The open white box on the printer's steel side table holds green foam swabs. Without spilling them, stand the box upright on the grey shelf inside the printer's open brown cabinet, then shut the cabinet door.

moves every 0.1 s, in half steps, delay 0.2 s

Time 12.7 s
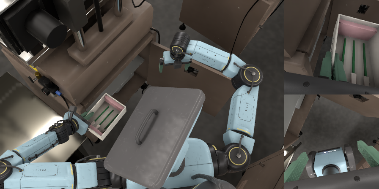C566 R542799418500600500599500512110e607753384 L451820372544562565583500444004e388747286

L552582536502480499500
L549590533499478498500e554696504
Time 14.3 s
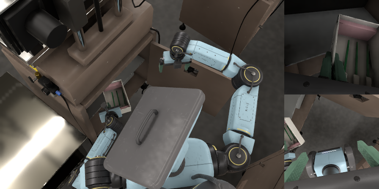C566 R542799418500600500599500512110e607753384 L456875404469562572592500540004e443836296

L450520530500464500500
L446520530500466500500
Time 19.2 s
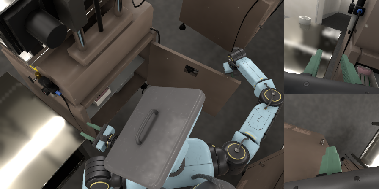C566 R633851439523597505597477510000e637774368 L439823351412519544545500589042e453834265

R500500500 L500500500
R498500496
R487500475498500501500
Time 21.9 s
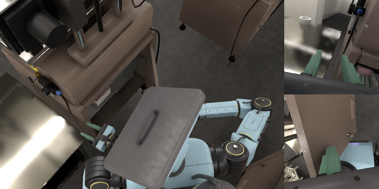C566 R531851366454589503588545518000e627793367 L439823351412518544545501589042e453834265

R390496501507500519500
R388496506508500520500
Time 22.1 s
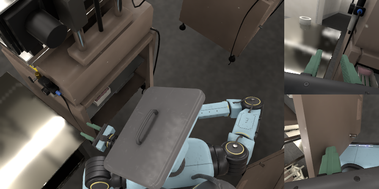C566 R519850366448585505584550519000e619798369 L439823351412518544545500589042e453834265

R391496512508500520500
R392496518507502519500
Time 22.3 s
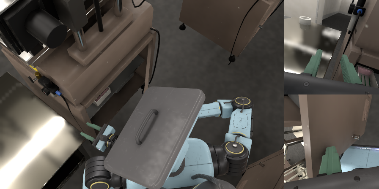C566 R506850366442581507580556521000e610803370 L439823351412518544545500589042e453834265

R390496523509502518500
R392496527510502520500
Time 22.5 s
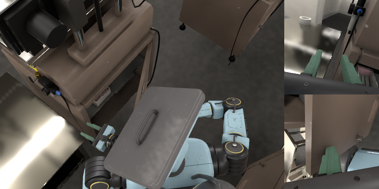C566 R494850368436576510576561522000e601806371 L439823351412518544545501589042e453834265

R399496532509502518500
R406496536508502516500
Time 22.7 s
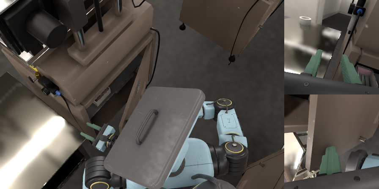C566 R482849370431571513572565524000e592809370 L439823351412518544545500589042e453834265

R414496538510502515500
R425498537509502513500
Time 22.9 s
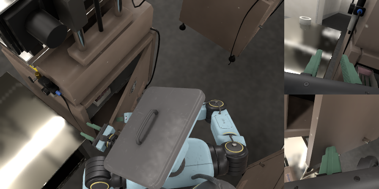C566 R471849374427566515568569526000e583810369 L439823351412518544545500589042e453834265

R434498537508502511500
R443498534507502510500
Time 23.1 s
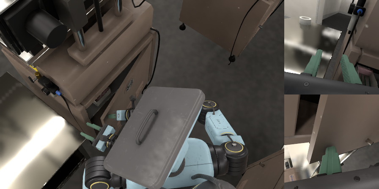C566 R462848378423562518564572528000e576810368 L439823351412518544545500589042e453834265

R455498530506502508500
R462498527504502507500
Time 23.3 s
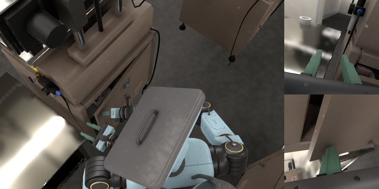C566 R454848382421558520561574529000e571810368 L439823351412518544545500589042e453834265

R467498524504502507500
R473498518
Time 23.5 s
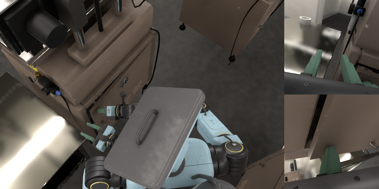C566 R450848385419555521559575530000e567810367 L439823351412518544545500589042e453834265

R482500514503500501500
R493500508503500501500
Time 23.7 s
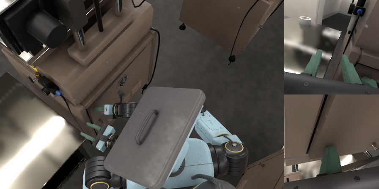C566 R446848387418553523557576531000e564809366 L439823351412518544545500589042e453834265

hold
hold
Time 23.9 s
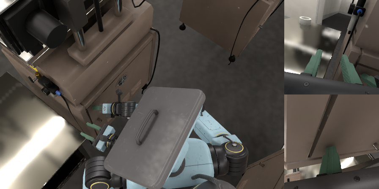C566 R446848387418553522557576531000e564809366 L440823351412518544545500589042e453834265

R509498495
R528492481501502502540
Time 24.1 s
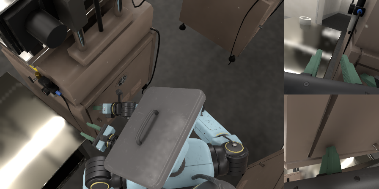C566 R446848387418552523557576532000e564809366 L440823351412518544545500589042e453834265

R550484465500500500540
R556470460500500500540
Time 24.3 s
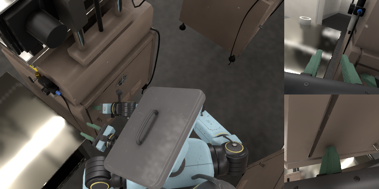C566 R447847386418552523557576532000e567811366 L439823352412519544545500589042e453834265

R552458462500500500540
R549450463500500500540
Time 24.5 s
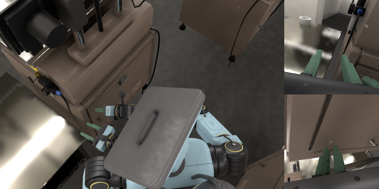C566 R453845382418552523557576532023e574813366 L439823351412518544545500589042e453834265

R541452470500500500540
R529460478500500500540
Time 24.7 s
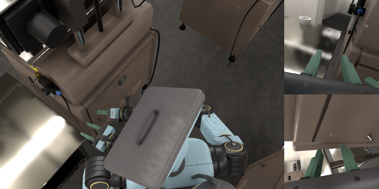C566 R458840378418552523557576532052e579813366 L439823351412518544545500589042e453834265

R517476489499500498536
hold
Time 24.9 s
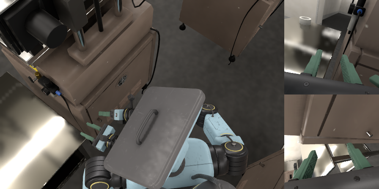C566 R462835375418552523557576532081e582813367 L439823351412518544545500589042e453834265

R500500500500500500500
hold
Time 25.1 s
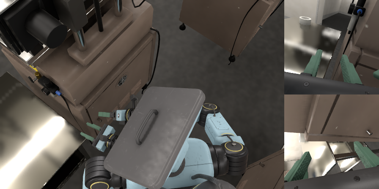C566 R464832374418552523557576531109e582812367 L439823351412518544545500589042e453834265

hold
hold
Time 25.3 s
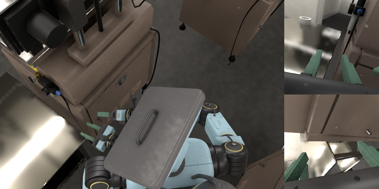C566 R463833374418552523557576532110e582812367 L439823351412518544545501589042e453834265

hold
hold
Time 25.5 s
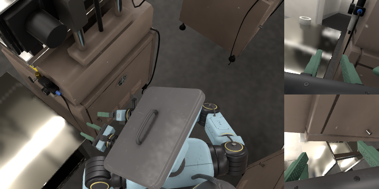C566 R463833374418552523557576532110e582812367 L439823351412518544545500589042e453834265

hold
hold
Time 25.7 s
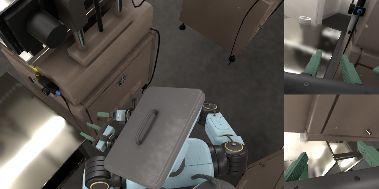C566 R463833374418552523557576532110e582812367 L439823351412518544545500589042e453834265

hold
hold
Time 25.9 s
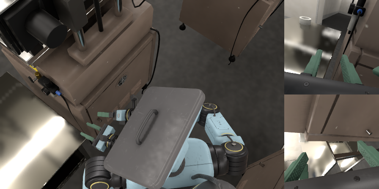C566 R463833374418552523557576532110e582812367 L439823351412518544545500589042e453834265

done
